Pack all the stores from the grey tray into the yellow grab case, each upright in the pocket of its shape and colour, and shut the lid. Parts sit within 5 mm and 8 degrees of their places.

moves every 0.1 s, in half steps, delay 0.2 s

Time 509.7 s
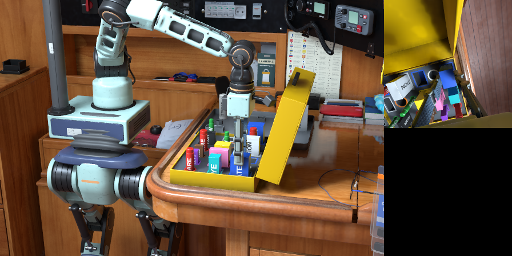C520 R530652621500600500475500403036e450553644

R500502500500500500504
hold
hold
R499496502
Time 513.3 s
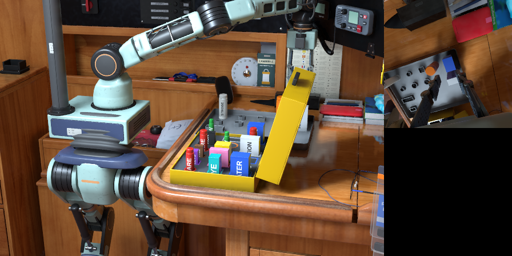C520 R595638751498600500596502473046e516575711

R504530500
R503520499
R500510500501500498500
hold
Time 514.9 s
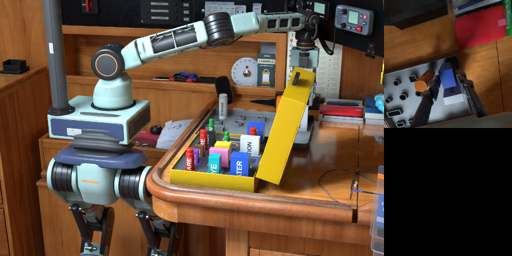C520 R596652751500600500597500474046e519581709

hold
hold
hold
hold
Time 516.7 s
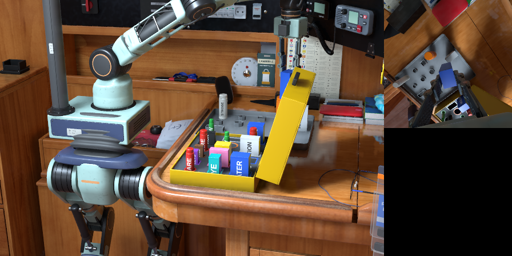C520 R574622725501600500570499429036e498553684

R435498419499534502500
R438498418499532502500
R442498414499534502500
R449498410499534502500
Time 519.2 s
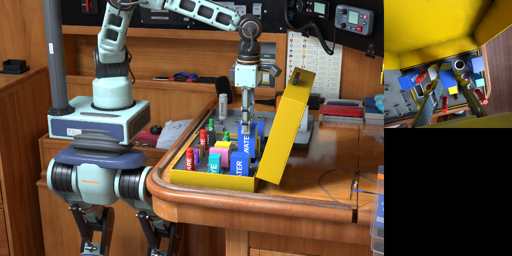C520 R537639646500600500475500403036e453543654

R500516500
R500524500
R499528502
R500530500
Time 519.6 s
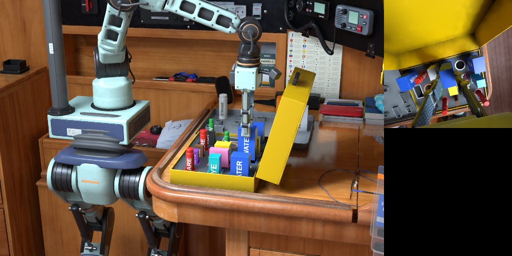C520 R537643646500600500475500403036e454544653

R500534500
R500532500
R500524500
R498516499
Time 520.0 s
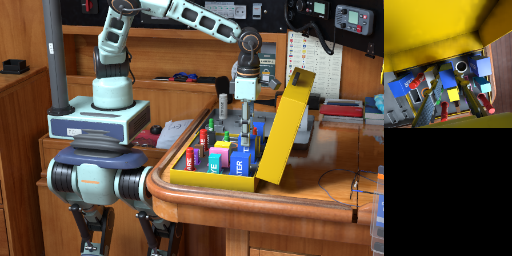C520 R537650646500600500475500403036e456547651

R500508500
hold
R500500500
hold
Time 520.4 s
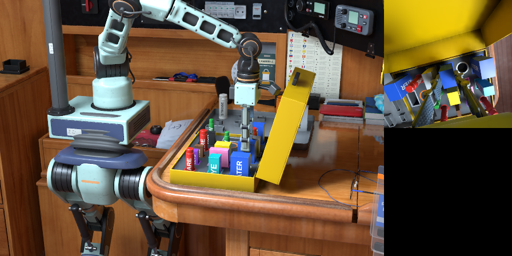C520 R537652646500600500475500403036e456548651

R500502500500500500510
R500502500500500500504
hold
hold
R500494500
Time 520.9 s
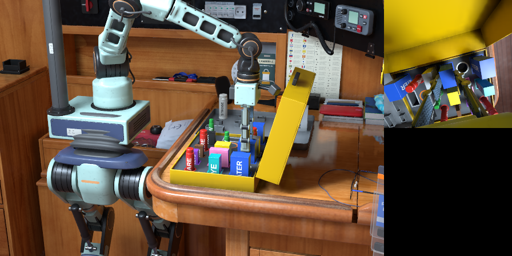C520 R537652646500600500475500403040e456548651

R500476500
R499452502
R502430510
R507420521500500500496
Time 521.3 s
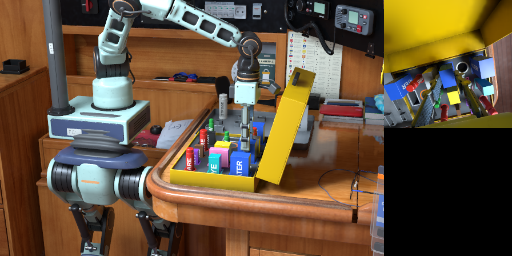C520 R537647646500600500475500403040e455546652

R515428550
R521446580
R529470599
R531490604
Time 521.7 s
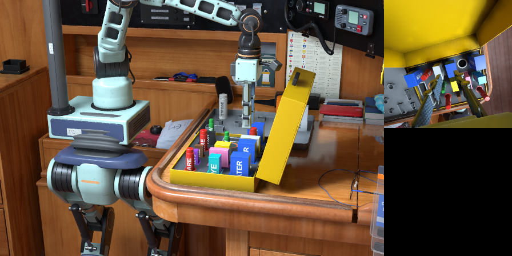C520 R539633654501600500475500403036e455539659

R532502607
R531504604
R535506600
R543506599
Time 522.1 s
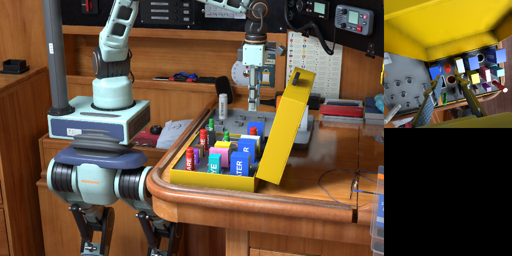C520 R546631677500600499475499403036e464538666

R550506598
R556506595
R563506589
R569506586
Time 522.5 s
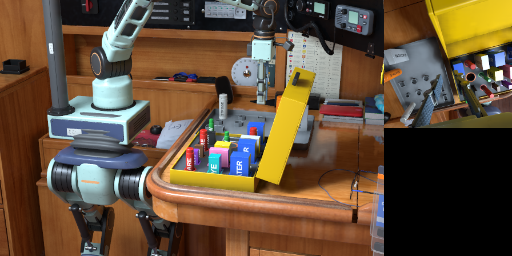C520 R558632701500600500475499403036e478541673

R574506581
R578506577
R580508573
R579510570501500498500
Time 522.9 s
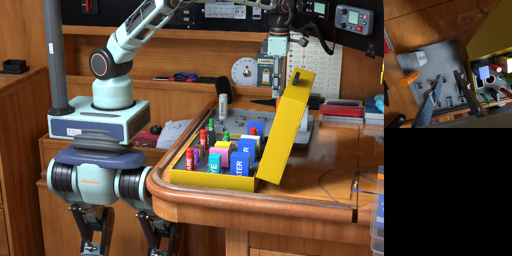C520 R572633717499600500475499403036e495551683

R573514565
R559520552
R536530531
R514538512
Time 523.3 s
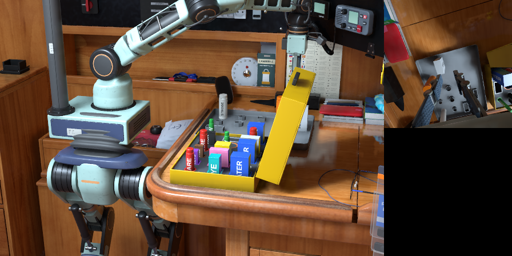C520 R588636732499600500474500403036e510564698

R503530499
R499520497
R500510500
hold
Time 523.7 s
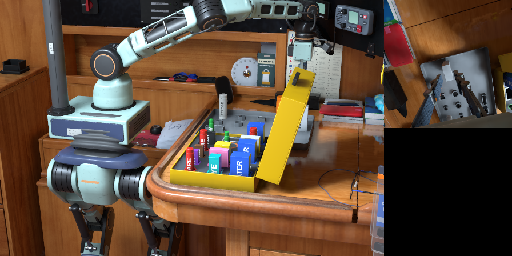C520 R591643734500600500474500403036e511567699

hold
hold
R500512500
R502526501
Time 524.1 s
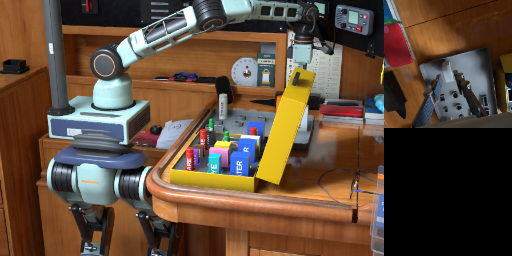C520 R591644734500600500474500403036e511567698

R503536499
R500538500
R498532499
R500522500e502502501
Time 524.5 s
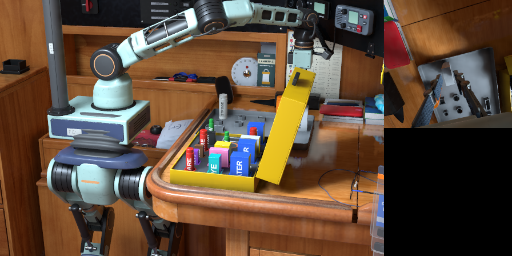C520 R591652734500600500475500403036e512570698

R500510500
hold
hold
R500500500500500500485
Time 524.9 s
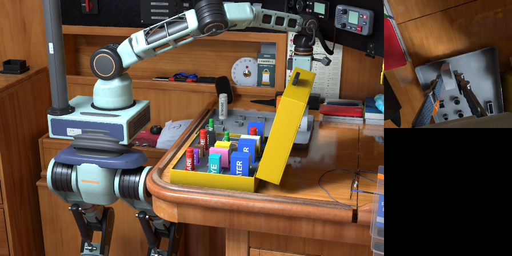C520 R591654734500600500474500403036e513570698

hold
hold
hold
hold
hold
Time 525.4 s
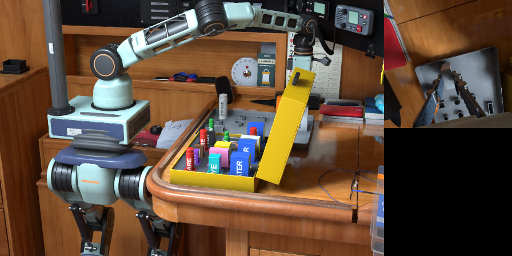C520 R591654734500600500474500403026e513570698

R500488500
R500466500
R484448492
R455444482
R432452471
R419466465
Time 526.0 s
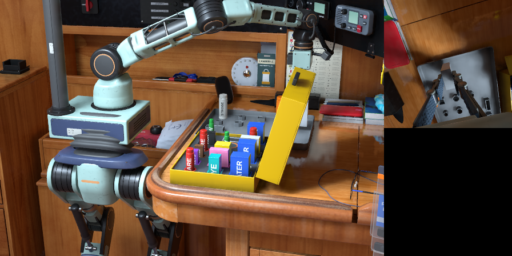C520 R589646733500600500474500403026e508563695

R413480464
R411488463
R409490462
R410490460
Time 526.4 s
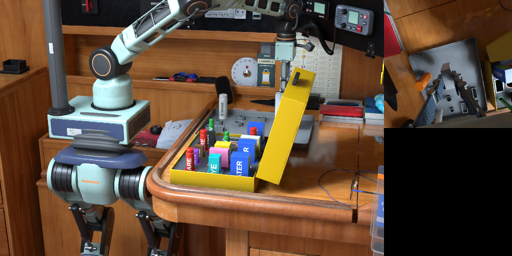C520 R571640726501600500475500403026e493549683

R414488457
R418486453e421454483
R424486447
R428486438
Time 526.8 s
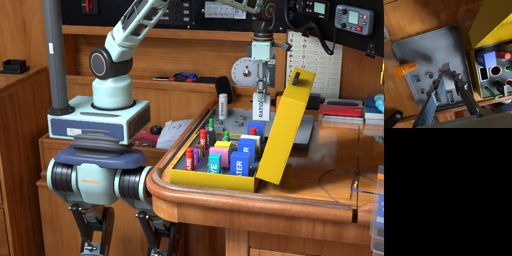C520 R552637717501600500475500403026e476537677

R439484430
R450482422
R458486419
R466494421
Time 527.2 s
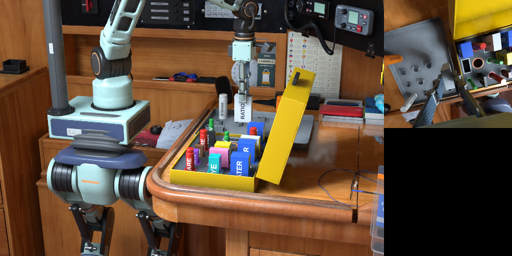C520 R536633701501600500475501403026e458530674

R476510441
R489528472
R497534492
R500526500
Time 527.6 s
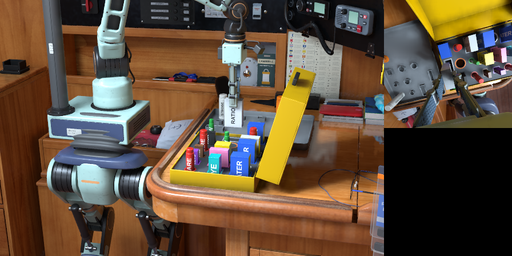C520 R530635688500600501474501403026e451530671

R499514502
R502506501
hold
hold
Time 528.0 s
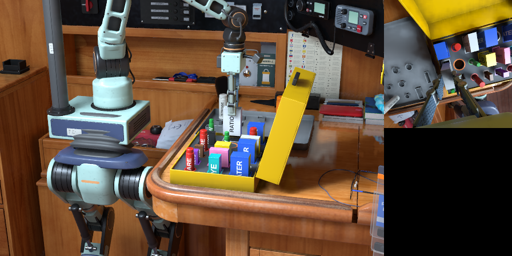C520 R530640688500600500475500403026e453531670

hold
R503502499
R504508500
R504516500
R502522501
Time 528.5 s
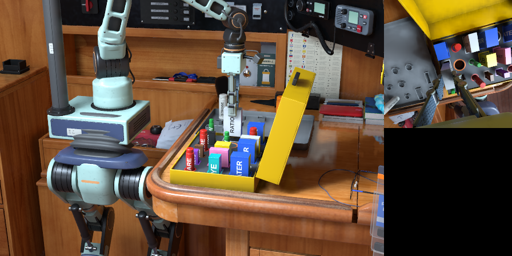C520 R530640688500600500475500403026e454532669

R500528500
R500532500
R498534499
R498530499
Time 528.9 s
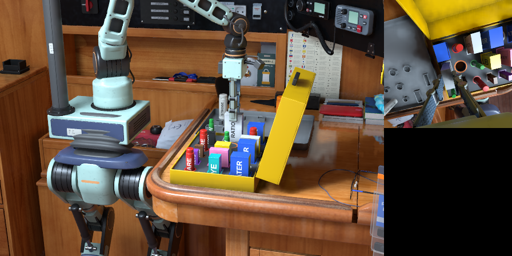C520 R531647688500600500475500403026e457534668

R500524500
R500518500
hold
hold
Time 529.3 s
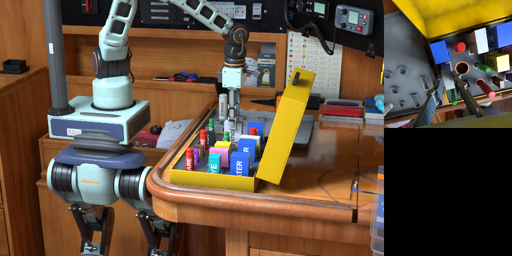C520 R531652688500600500475500403026e460536666

hold
R500500500
R500500500500500500510
R500500500500500500504
hold
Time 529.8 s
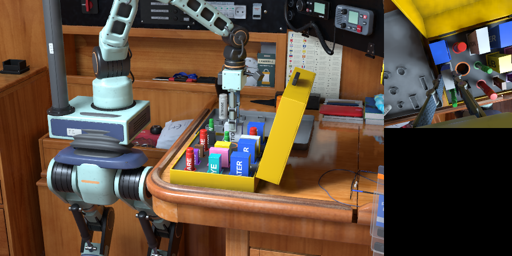C520 R531653688500600500475500403027e460536666

hold
R500496500
R500476500
R501454503500502500500
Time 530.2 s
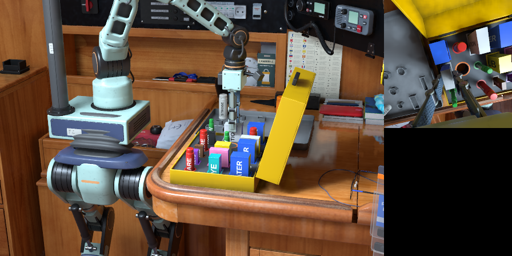C520 R531653688500600500475500403030e459536666

R509434513500510500500
R521426530499518502518
R536438553499522502500
R551456572500526500500
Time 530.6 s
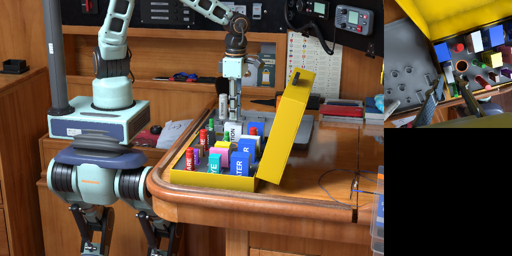C520 R533640691500600500468500405031e456531671

R558480582500526500500
R560492586500526500500
R560500586500526500500
R560502586501528498500
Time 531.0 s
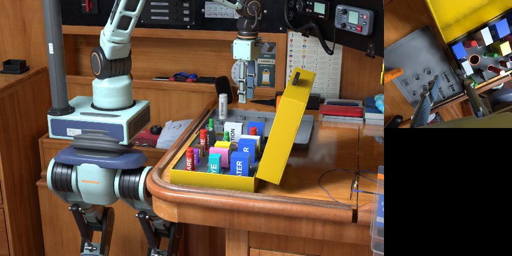C520 R545633709499600500450499414048e469533679

R559502585501526498500
R561502588501526498500
R560502586501528498500
R559502587501528498500
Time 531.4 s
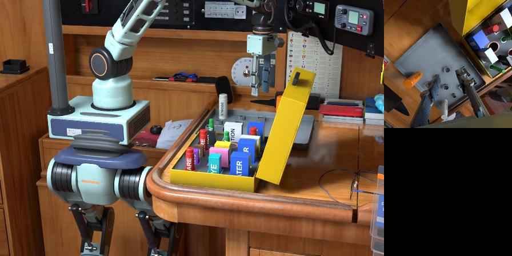C520 R558634727499600500433499426048e485539687

R559504587501526498500
R560506586501526498500e563550553
R555510578499524497500e557552551
R546518565499520497500
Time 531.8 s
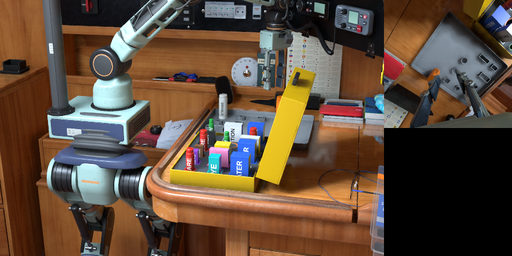C520 R571635746499600500419499441048e499549700

R528530538501512498500e529538523
R509538513e518528495
R503532499e509516487
R500520500501500498500e503506490
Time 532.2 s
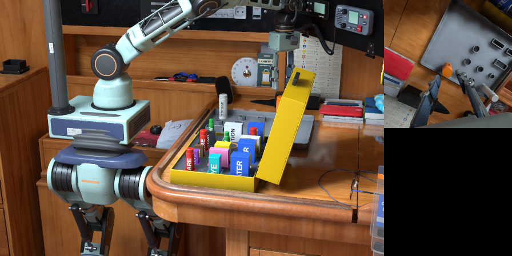C520 R578642755499600500414499450048e507558706

R500510500
hold
hold
hold
